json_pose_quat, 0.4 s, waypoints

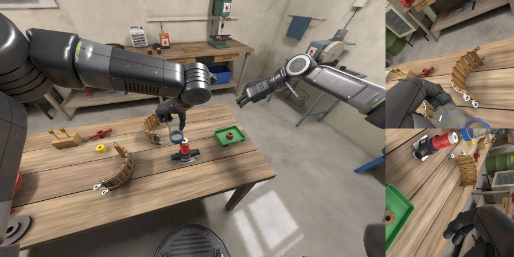R 592 -308 238, 54 -8 -84, -9 98 -15, 50, tips 15 14 124, 24 79 125, 6 79 125, -10 40 66, -22 39 60. L 458 30 251, 0 0 -100, -68 -73 0, 47, tips 15 -16 124, 24 -78 125, 6 -77 125, -10 -42 56, -22 -42 51. Base. Head -4 42. Camera 104 -10 585, 70 -5 -72, -8 -100 0
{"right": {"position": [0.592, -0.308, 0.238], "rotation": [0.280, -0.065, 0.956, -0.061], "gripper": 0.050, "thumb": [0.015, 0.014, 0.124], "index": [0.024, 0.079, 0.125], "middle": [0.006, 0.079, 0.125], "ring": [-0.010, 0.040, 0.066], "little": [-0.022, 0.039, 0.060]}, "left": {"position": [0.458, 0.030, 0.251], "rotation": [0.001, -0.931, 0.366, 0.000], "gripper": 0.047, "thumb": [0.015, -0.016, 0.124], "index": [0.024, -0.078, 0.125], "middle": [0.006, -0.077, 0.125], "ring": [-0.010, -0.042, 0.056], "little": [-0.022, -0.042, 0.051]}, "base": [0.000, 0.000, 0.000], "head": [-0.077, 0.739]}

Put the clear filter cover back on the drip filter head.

{"right": {"position": [0.592, -0.307, 0.238], "little": [-0.021, 0.039, 0.059]}, "left": {"position": [0.464, -0.001, 0.239], "rotation": [-0.001, -0.979, 0.206, -0.003], "gripper": 0.032, "thumb": [0.017, -0.044, 0.117], "index": [0.023, -0.062, 0.122], "middle": [0.006, -0.063, 0.121]}}
